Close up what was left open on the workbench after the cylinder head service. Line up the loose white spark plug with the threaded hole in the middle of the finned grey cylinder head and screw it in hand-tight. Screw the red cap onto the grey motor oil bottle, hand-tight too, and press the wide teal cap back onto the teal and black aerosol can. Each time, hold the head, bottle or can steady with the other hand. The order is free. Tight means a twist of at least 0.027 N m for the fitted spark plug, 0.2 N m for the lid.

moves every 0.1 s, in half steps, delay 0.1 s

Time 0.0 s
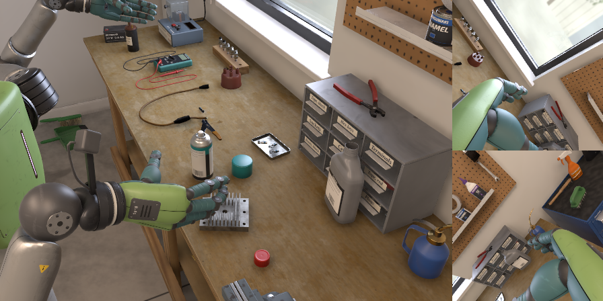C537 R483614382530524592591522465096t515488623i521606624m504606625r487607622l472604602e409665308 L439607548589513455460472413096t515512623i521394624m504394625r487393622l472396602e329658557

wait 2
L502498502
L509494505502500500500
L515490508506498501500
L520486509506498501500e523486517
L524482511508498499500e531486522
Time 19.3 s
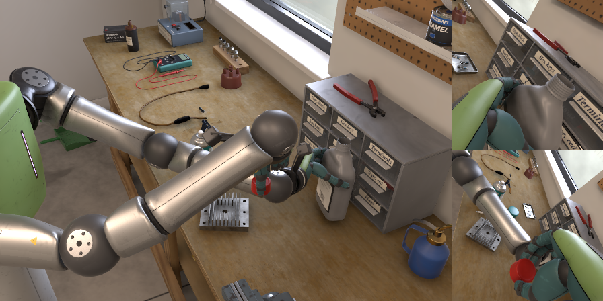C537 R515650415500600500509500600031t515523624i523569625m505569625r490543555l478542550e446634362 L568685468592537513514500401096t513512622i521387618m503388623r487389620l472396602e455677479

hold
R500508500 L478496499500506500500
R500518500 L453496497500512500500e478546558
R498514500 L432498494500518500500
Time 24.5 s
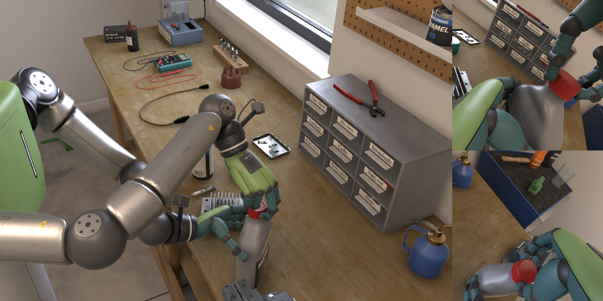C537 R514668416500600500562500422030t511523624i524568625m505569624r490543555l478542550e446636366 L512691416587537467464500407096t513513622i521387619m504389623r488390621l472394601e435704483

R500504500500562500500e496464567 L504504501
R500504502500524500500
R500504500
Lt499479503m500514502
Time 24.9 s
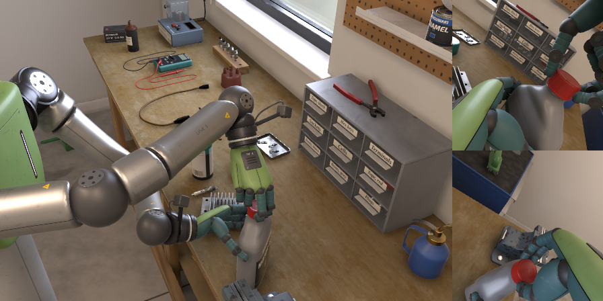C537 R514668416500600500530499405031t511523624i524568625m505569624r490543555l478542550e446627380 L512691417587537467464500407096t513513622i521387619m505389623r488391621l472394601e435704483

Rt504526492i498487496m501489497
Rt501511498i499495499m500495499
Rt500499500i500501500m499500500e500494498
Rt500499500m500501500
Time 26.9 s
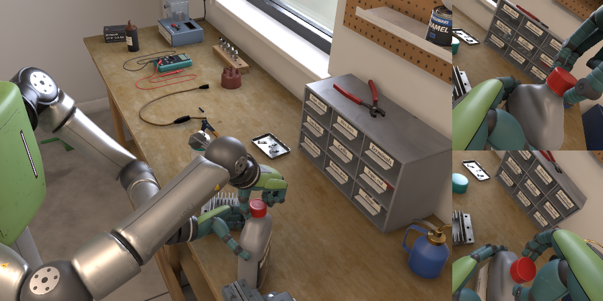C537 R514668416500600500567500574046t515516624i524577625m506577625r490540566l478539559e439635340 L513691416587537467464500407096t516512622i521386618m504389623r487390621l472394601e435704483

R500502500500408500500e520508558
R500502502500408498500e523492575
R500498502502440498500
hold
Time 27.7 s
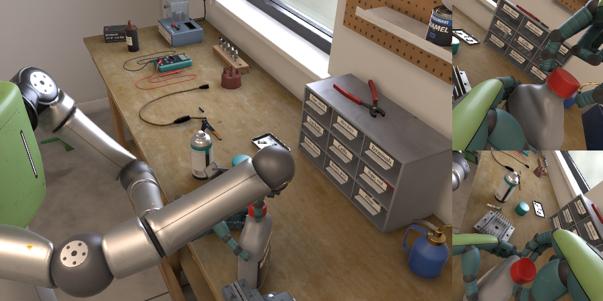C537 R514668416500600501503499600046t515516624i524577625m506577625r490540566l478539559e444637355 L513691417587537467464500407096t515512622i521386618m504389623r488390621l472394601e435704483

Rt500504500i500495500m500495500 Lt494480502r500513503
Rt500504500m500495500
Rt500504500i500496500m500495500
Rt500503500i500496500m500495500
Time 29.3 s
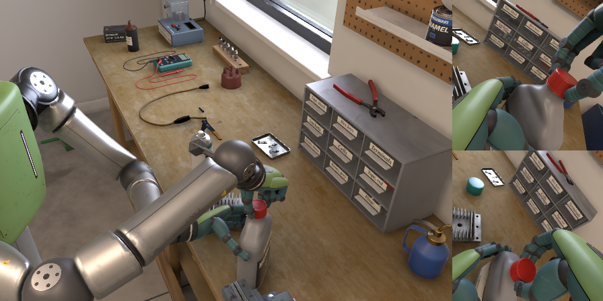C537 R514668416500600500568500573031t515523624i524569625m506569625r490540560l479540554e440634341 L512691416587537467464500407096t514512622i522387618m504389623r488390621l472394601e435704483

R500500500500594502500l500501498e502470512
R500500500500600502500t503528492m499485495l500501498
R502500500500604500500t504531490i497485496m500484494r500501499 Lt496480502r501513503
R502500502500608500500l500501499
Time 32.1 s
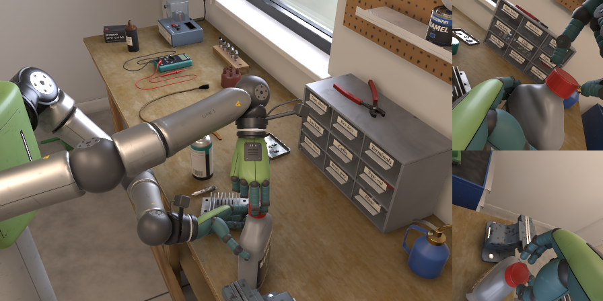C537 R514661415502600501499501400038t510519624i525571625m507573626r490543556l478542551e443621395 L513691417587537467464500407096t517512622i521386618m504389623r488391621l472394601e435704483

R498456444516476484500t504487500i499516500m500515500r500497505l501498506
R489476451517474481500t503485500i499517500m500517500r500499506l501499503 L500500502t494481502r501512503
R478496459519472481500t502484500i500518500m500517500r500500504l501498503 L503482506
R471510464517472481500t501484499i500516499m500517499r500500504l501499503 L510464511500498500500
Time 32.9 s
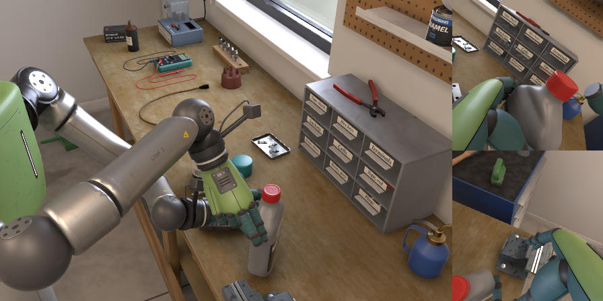C537 R506658399522593531541520411096t515488623i524605624m507606626r490540565l479539559e436614341 L522685425588538471468500405096t512512622i520386618m502388623r486390621l472394601e438701485

R470534504517472481500 L573494570500488500500e518480524
R473538512517472481500 L575496572500486500500e517478522
R477538524517472481500 L575496570500486498500e519476519
R480540531519472481500 L575496572500488498500e520474515
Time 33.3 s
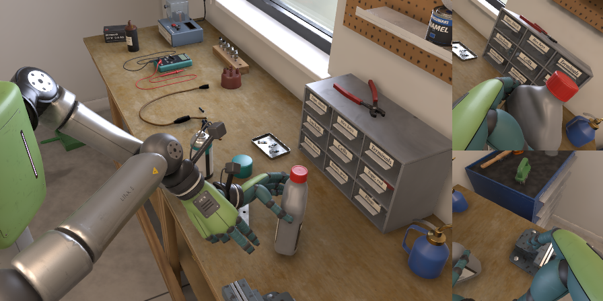C537 R500665401526584547562523425096t515487623i524605625m507606626r490540566l479539560e429621325 L538685441590538479478500403096t512512622i520386618m502388623r486390621l472394601e442697490

R483542537519472481500 L573494572500486500500t501481502m503517502e522472509
R486544542517472481500 L573494570500484500500e524468501
R489546548517472481500 L574494564500478500500e530462482
R490548554519472481500 L571496560500472500500e533454463
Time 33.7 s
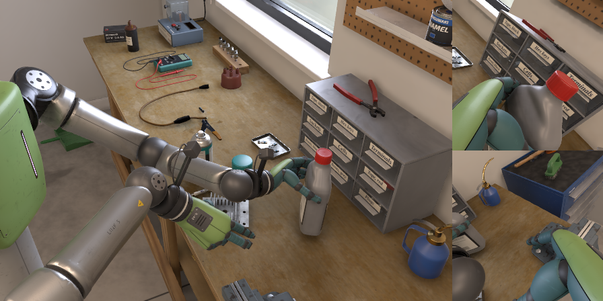C537 R497674411525573564579522443096t515487623i524604625m507606626r490540566l479539560e426632319 L555685457592538490489500401096t513511622i520386618m503388623r486390621l472394601e447691492

R490548558519472481500 L559498542500470500500e533450449
R491548560517472481500 L542500528500470500500
R493546562517472481500 L529508516500480500500
R493548564519472481500 L520518511502488500500
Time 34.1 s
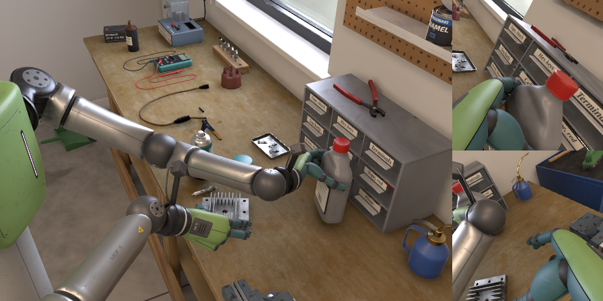C537 R495684424519560578592516465096t515487623i524604625m507606626r490540566l479539560e426644319 L567686467592538509510500401096t513511622i520386618m503388623r486390621l472394601e454680483

R495548563519472481500 L513524506502494500500
R495548561519474481500 L506518501t501481502i499505502
R495552565517474481500e501578536 L502508500
R498556567516478484500e503578546
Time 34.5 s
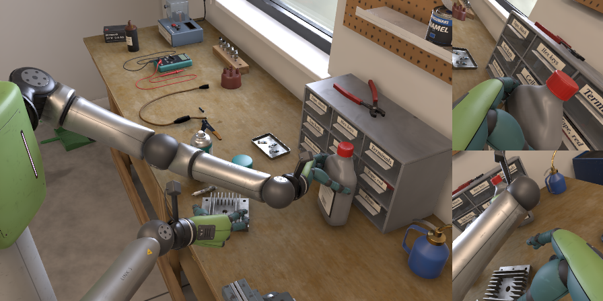C537 R493694439509546588599506487096t515487623i524604625m507606626r490540566l479539560e426661323 L569690468592537513514501401096t514511622i521386618m503388623r487390621l472394601e455677477

R502554558510486488500 L500502500
R505544546
R505522523
R503508508
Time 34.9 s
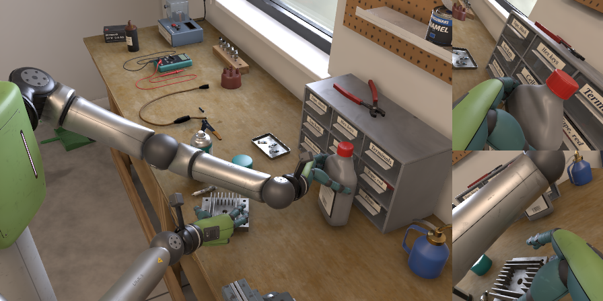C537 R493704450503541591600500497096t515487623i524604625m507606626r490540566l479539560e427675333 L569691468592537513514501401096t515511622i521386618m503388623r487390621l472394601e455677477

R500502500
Lt497481502r502512503
hold
hold
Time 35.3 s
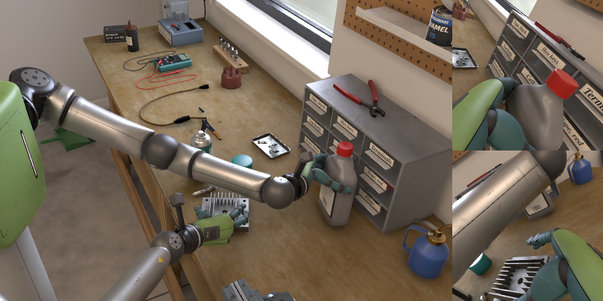C537 R493705451503541591600500496096t515487623i524604625m507606626r490540566l479539560e427677334 L569691468592538513514501401096t516511622i521386618m503389623r487390621l472394601e455677477

hold
Lt495481502
hold
hold
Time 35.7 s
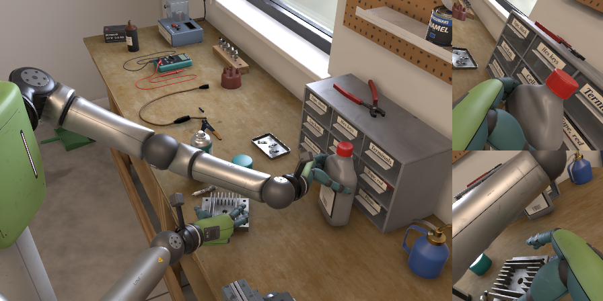C537 R493705451504541591600500496096t515487623i524604625m507606626r490540566l479539560e427677334 L569691468592538513514501401096t516511622i521386618m503389623r487390621l472394601e455677477

hold
hold
hold
hold
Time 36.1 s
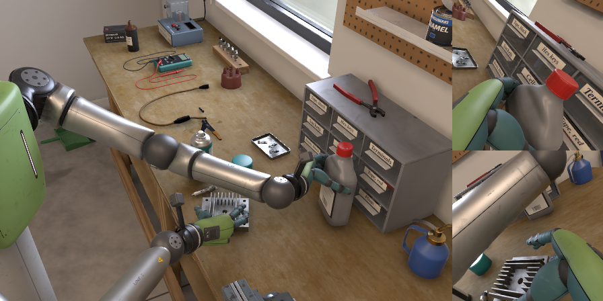C537 R493705451504541591600500496096t515487623i524604625m507606626r490540566l479539560e427677334 L569691468592537513514501401096t515512622i521386618m503389623r487390621l472394601e455677477

hold
hold
hold
hold
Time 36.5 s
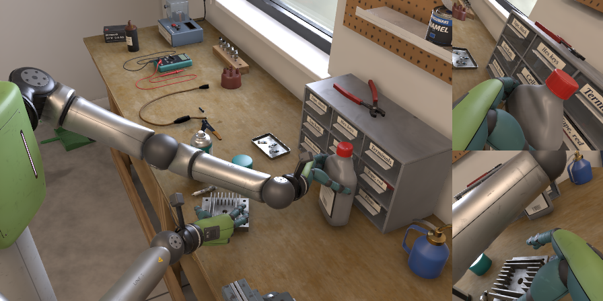C537 R493705451504541591600500496096t515487623i524604625m507606626r490540566l479539560e427677334 L569691468592538513514501401096t515512622i521386618m504389623r487390621l472394601e455677477

hold
hold
hold
Lt494481502r502511503
hold
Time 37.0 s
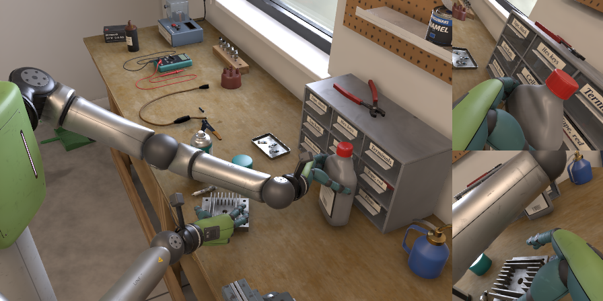C537 R493705451504541591600500496096t515487623i524604625m507606626r490540566l479539560e427677334 L569691468592538513514501401096t515512622i521386618m504389623r487390621l472394601e455677477

hold
hold
hold
hold
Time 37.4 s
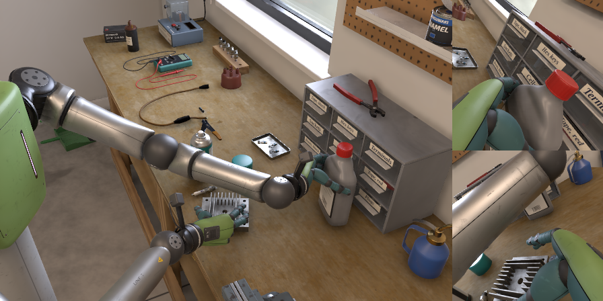C537 R493705451504541591600500496096t515487623i524604625m507606626r490540566l479539560e427677334 L569691468592537513514501401096t513512622i521386618m504389623r487390621l472394601e455677477

hold
Lt497481502
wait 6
Lt498481503m502518503r501512503
hold
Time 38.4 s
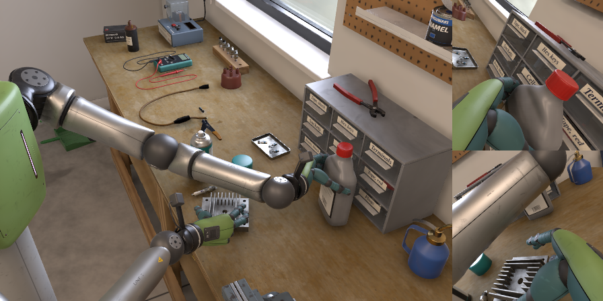C537 R493705451504541591600500496096t515487623i524604625m507606626r490540566l479539560e427677334 L569691468592538513514500401096t514512622i521386618m504389623r487390621l472394601e455677477

hold
hold
Lm502516502r501510502
hold
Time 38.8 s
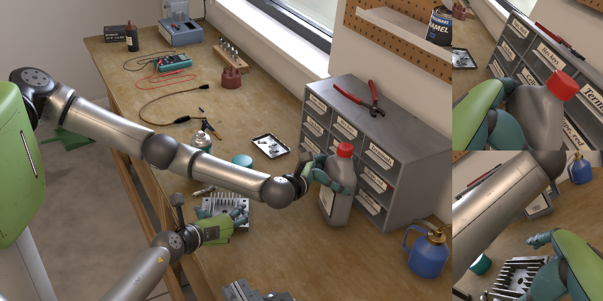C537 R493705451504541591600500496096t515487623i524604625m507606626r490540566l479539560e427677334 L569691468592538513514501401096t514513622i520387619m504390624r487391621l472394601e455677477

hold
hold
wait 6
Lt499479503i500503501m501515502
hold
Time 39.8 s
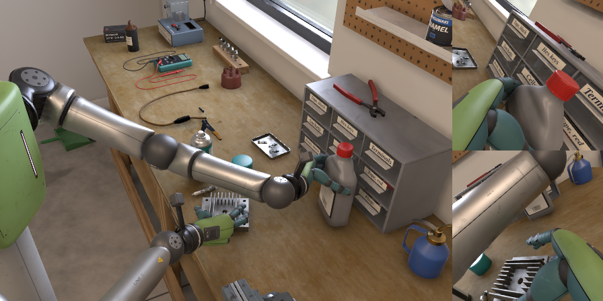C537 R493705451504541591600500496096t515487623i524604625m507606626r490540566l479539560e427677334 L569691468592538513514500401096t514513622i521387619m504390624r487391621l472394601e455677477

hold
hold
hold
Lm501516502r501511503
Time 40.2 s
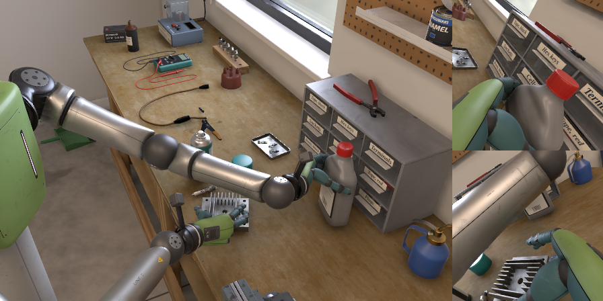C537 R493705451504541591600500496096t515487623i524604625m507606626r490540566l479539560e427677334 L569691468592538513514501401096t515512622i521386618m504389624r487391621l472394601e455677477

hold
hold
hold
hold
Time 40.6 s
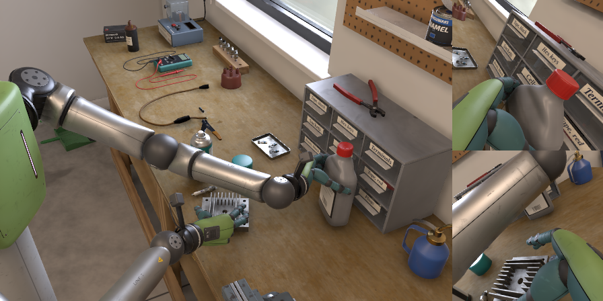C537 R493705451504541591600500496096t515487623i524604625m507606626r490540566l479539560e427677334 L569691468592538513514501401096t515512622i521386618m504389624r487391621l472394601e455677477

Lt496480503m502516502r501510502
hold
hold
hold
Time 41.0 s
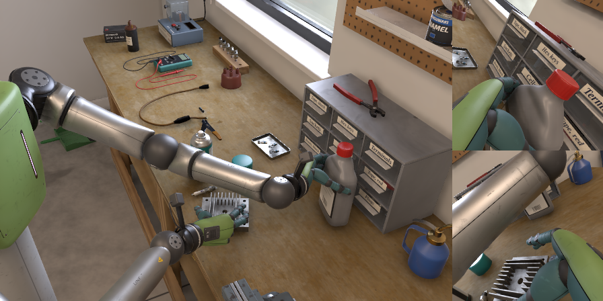C537 R493705451504541591600500496096t515487623i524604625m507606626r490540566l479539560e427677334 L569691468592538513514501401096t515513622i521387618m504389624r487391621l472394601e455677477

Lr501511503
hold
hold
hold
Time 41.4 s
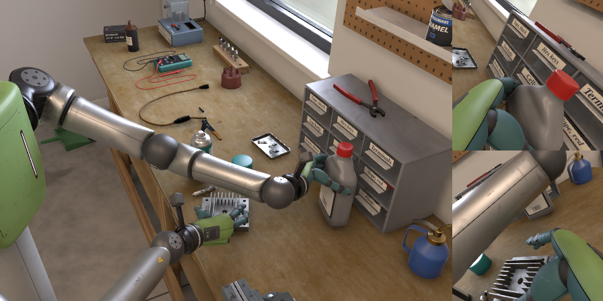C537 R493705451504541591600500496096t515487623i524604625m507606626r490540566l479539560e427677334 L569691468592537513514501401096t515513622i521387618m504389624r487391621l472394601e455677477

Lr501510502
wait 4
Lt496479503r501511503
hold
hold
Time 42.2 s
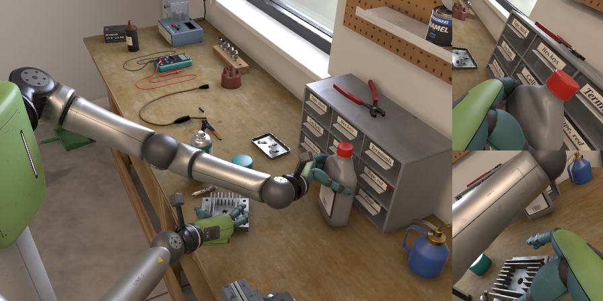C537 R493705451504541591600500496096t515487623i524604625m507606626r490540566l479539560e427677334 L569691468592538513514500401096t514513622i521387618m504389624r487391621l472394601e455677477

hold
Lr501510502
hold
hold
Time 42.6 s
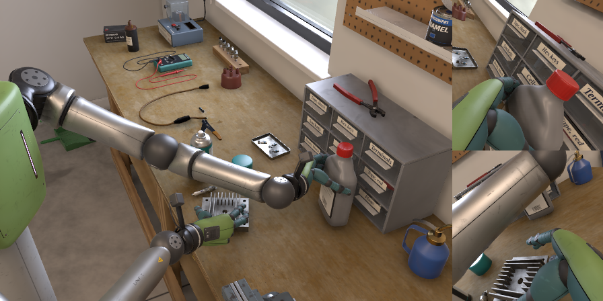C537 R493705451504541591600500496096t515487623i524604625m507606626r490540566l479539560e427677334 L569691468592537513514500401096t514513622i521387618m504389624r487391621l472394601e455677477

Lr501511503
hold
hold
hold
hold
hold
hold
hold
hold
hold
Lt498480503r501510502
hold
hold
Lr501511503
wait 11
Lt498483503i499503501m501513502r501508502
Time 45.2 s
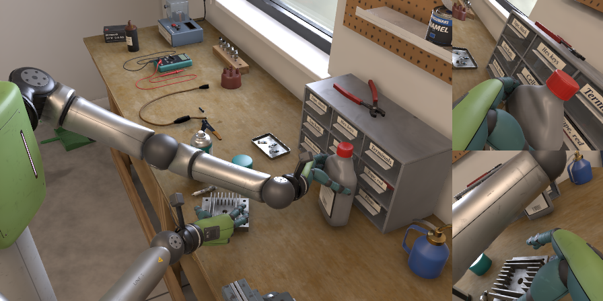C537 R493705451504541591600500496096t515487623i524604625m507606626r490540566l479539560e427677334 L569691468592538513514501401096t514513622i521387618m504389624r487391621l472394601e455677477

L500502502t499493502i500501501m500505501r501503501l500499500
Lt500501500i500499500m500499500r500499500
L498502500t500501499i500499499m500499499r500499499l500499499
L484496498t500500499i500498498m500498498r500498499l500498499
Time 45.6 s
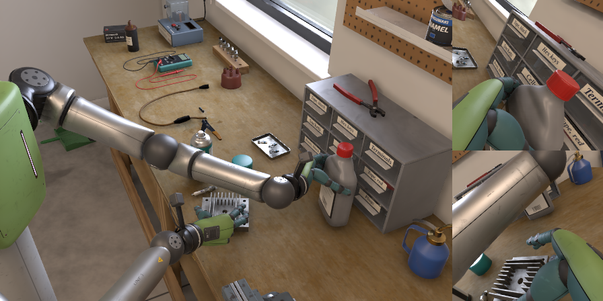C537 R493705451504541591600500496096t515487623i524604625m507606626r490540566l479539560e427677334 L569691468592537513514501401096t515516621i521385618m504388624r487390621l472394601e455677477

L465490499t500500499i500498498m500498498r500498498l500497498
L447484500498500500500t500503498i500495496m500495497r500496497l500495497
L436486501t501511494i500489492m500491493r500489492l500491492
L425494509499502504500t501513493i500489493m500491493r500491494e472546557
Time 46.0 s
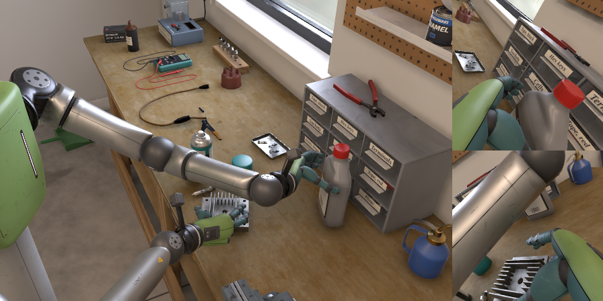C537 R493705451503541591600500496096t515487623i524604625m507606626r490540566l479539560e427677334 L560688468592538513514500401096t514518619i521382615m504384621r487386618l472390598e452683482

L421504515499504508500t501509495i500493496r500493494l499493494e468544561
L428510519499504508500t500504497i500499500r500496497l499496496e467538553
L444512516499502506500t500501499i500502502
L467508511501502504500i500504503r500499499
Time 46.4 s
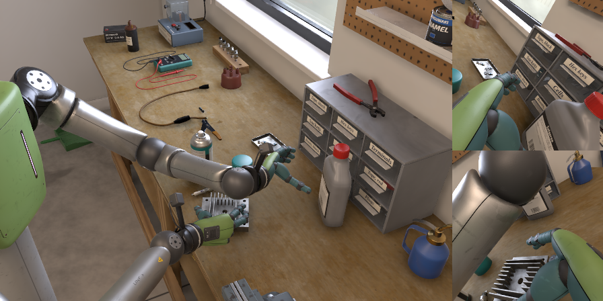C537 R493705451503541591600500496096t515487623i524604625m507606626r490540566l479539560e427677334 L545689471590543510512500401096t515530613i521373610m504376615r487377611l471382591e445692494

Li500504503
hold
Li500501501
hold
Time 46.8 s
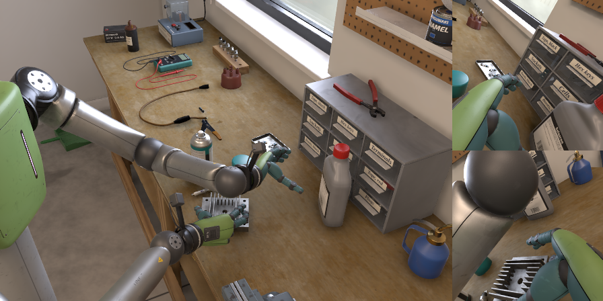C537 R493705451504541591600500496096t515487623i524604625m507606626r490540566l479539560e427677334 L542690472589544510511500401096t515530613i521377613m504376615r487376610l472383592e443695497

hold
Lt500498501i499502502m500508502r500501501
Lt500493505i497507506m500534503r500520506l500504503
Lt500488508i495514509m501568484r501564496l503538514
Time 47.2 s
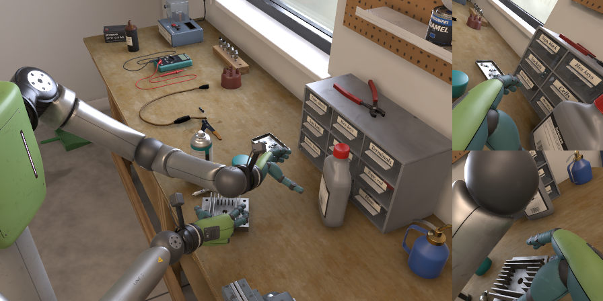C537 R493705451504541591600500496096t515487623i524604625m507606626r490540566l479539560e427677334 L542690472589544510511500401096t515529613i521378614m504381616r487377611l472383593e443695497

Lt500486509i496515509m502567465r502576471l506570497
Lt500488506i497511505m503542459r502557454l507569465
Lr502522464l504537456
Lt500497501r501505481l502508470
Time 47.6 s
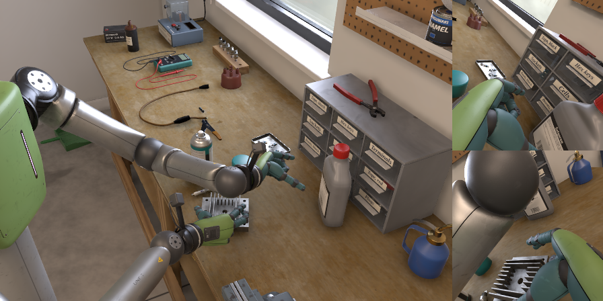C537 R493705451504541591600500496096t515487623i524604625m507606626r490540566l479539560e427677334 L542690472589544510511500401075t515514622i516394623m506455581r489458579l478460579e443695497

Lm500501497l500500489
Lr500500495
L496500503t500493501i500510502
L479506507498500502500t500487501i500515502
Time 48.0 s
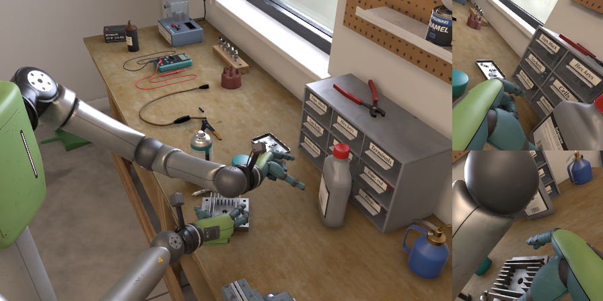C537 R493705451504541591600500496096t515487623i524604625m507606626r490540566l479539560e427677334 L542690472589544510511500401071t515512623i515395624m506456575r490460567l478461560e443695497

L457512512499500506500t500484501i500517501e471530512
L436516519499500508500t500487500i500513500e450552503
L421518524497498510500t500487500i500512500e437560501
L410520523497494510500t500486500i500513500e432560492
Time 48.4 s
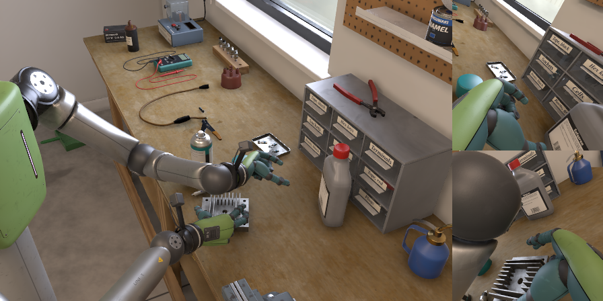C537 R493705451504541591600500496096t515487623i524604625m507606626r490540566l479539560e427677334 L531693475587548509511499401044t515494624i515415625m506456575r490460566l478461560e437701499

L406520518499492510500t500487500i500512500e428558480
L401522514500488512500t500489500i500512500e435546485
L401520512498486512500t500491500i500505500e444534492
L400518510497486510500t500493500i500505500e441534484
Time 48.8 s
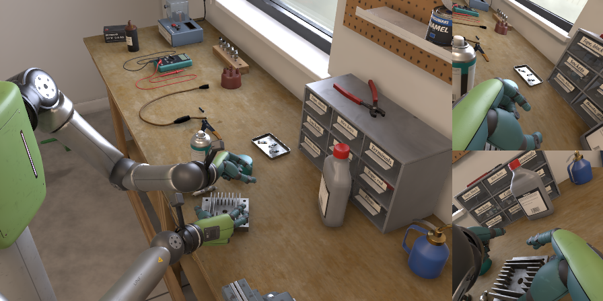C537 R493705451503541591600500496096t515487623i524604625m507606626r490540566l479539560e427677334 L510698479582556514517499402021t515479624i515430625m506456575r490460566l478461560e422713497

L402518506497484510500t500498499i500506499m500500499l500500499e427540456
L402518506498482512500t501489497i502516496m500500497r500500497l501500498e413540430
L402518506498482512500t500499500i500501500m500500499r500501500l501500500e408534426
L408522509499484510500t500493499i500505499m500500499r500500499l500500499e409524444
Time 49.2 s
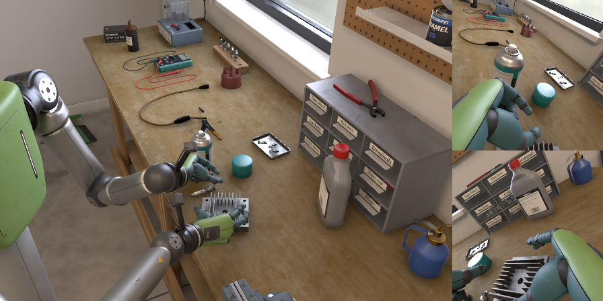C537 R493705451503541591600500496096t515487623i524604625m507606626r490540566l479539560e427677334 L488702481575563521528499404007t516471623i516441623m506456573r490460565l479461559e406721488

L419530512499486508500t499504502i498492502m500500502r500500502l500500501e414518464
L447538514e432512492
L472540514500496502500r500500501e451508511
L488526512
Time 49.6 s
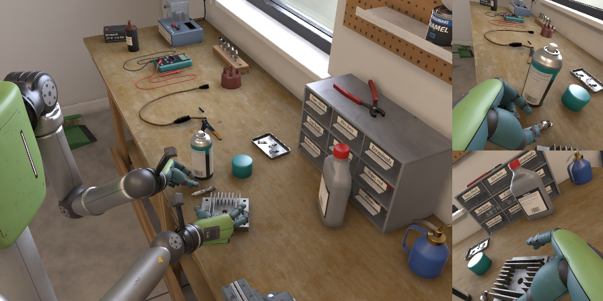C537 R493705451503541591600500496096t515487623i524604625m507606626r490540566l479539560e427677334 L472709484570567526535500406013t515473625i515434625m506456574r490460566l479461559e388725481

Li500499500
hold
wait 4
L502502500
hold
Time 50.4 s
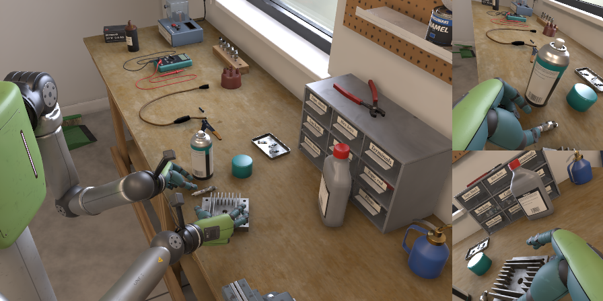C537 R493705451504541591600500496096t515487623i524604625m507606626r490540566l479539560e427677334 L471711485569567527536500407014t515474625i515433625m506456575r490460566l479461560e385726482

hold
hold
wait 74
R505516505 L512514502t500499500
R510532511 L525528504500498500500
